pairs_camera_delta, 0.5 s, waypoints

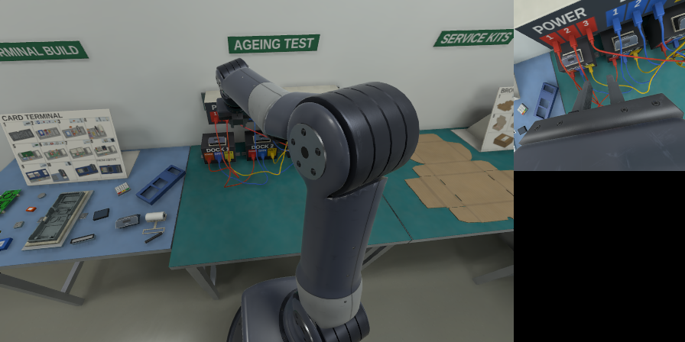R -64 -162 665, -5 23 97, 99 -8 7, 29. Base. Head -6 47. Camera 654, 0 -68 -73

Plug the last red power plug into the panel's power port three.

done
